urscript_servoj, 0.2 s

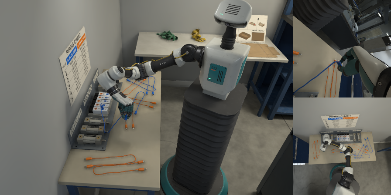R joints 25 55 102 104 -100 -88, 435 -336 1052, 33 19 -92, -33 94 7, 1, tips 15 35 124, 17 57 124, 6 45 63, -11 43 56, -22 42 51. Torso joints 399. Base. Camera 1120 218 1864, -67 -42 -61, -54 84 2
servoj([0.4285, 0.9537, 1.7834, 1.8160, -1.7450, -1.5394])
rq_move(253)
set_thumb([0.015, 0.035, 0.124])
set_index([0.017, 0.057, 0.124])
set_middle([0.006, 0.045, 0.063])
set_ring([-0.011, 0.043, 0.056])
set_little([-0.022, 0.042, 0.051])
set_torso([0.399])
set_base([0.000, 0.000, 0.0000])

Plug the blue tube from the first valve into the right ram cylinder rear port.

servoj([0.4811, 1.0004, 1.8133, 1.7433, -1.7533, -1.1579])
rq_move(255)
set_thumb([0.020, 0.059, 0.114])
set_index([0.020, 0.036, 0.114])
set_ring([-0.011, 0.043, 0.055])
set_base([0.000, 0.000, 0.0002])
